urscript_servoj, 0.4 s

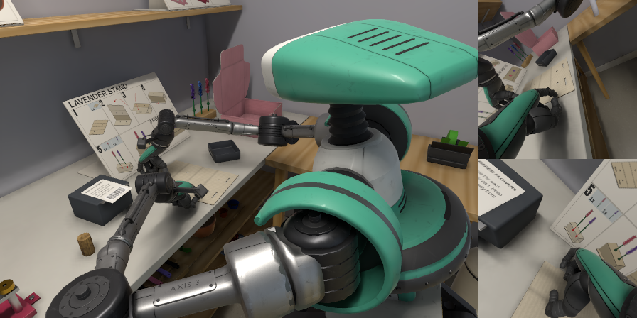R joints 87 19 -61 65 50 -81 35, 692 -94 2, -22 0 -98, 97 5 -22, 29, tips 16 17 107, 16 78 107, 6 43 74, -10 41 66, -21 39 60. L joints 94 45 -86 110 87 -45 -11, 502 -2 1, 3 -11 -99, -30 95 -12, 0, tips 32 -78 94, 29 -113 120, 6 -40 64, -10 -37 59, -22 -37 55. Torso joints 125. Base. Camera 45 533 556, 41 -77 -49, -89 -47 -2
servoj([1.5189, 0.3393, -1.0580, 1.1394, 0.8677, -1.4167, 0.6152]) # right
rq_move(179) # right
set_thumb([0.016, 0.017, 0.107]) # right
set_index([0.016, 0.078, 0.107]) # right
set_middle([0.006, 0.043, 0.074]) # right
set_ring([-0.010, 0.041, 0.066]) # right
set_little([-0.021, 0.039, 0.060]) # right
servoj([1.6399, 0.7890, -1.5031, 1.9228, 1.5241, -0.7843, -0.1890]) # left
rq_move(255) # left
set_thumb([0.032, -0.078, 0.094]) # left
set_index([0.029, -0.113, 0.120]) # left
set_middle([0.006, -0.040, 0.064]) # left
set_ring([-0.010, -0.037, 0.059]) # left
set_little([-0.022, -0.037, 0.055]) # left
set_torso([0.125])
set_base([0.000, 0.000, 0.0000])

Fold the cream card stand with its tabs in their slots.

servoj([1.5110, 0.3463, -1.0586, 1.1498, 0.8717, -1.4256, 0.6180]) # right
rq_move(181) # right
set_index([0.016, 0.076, 0.109]) # right
servoj([1.6330, 0.7827, -1.5112, 1.9148, 1.5142, -0.7864, -0.1906]) # left
set_index([0.028, -0.108, 0.122]) # left
set_little([-0.022, -0.037, 0.056]) # left
set_torso([0.124])
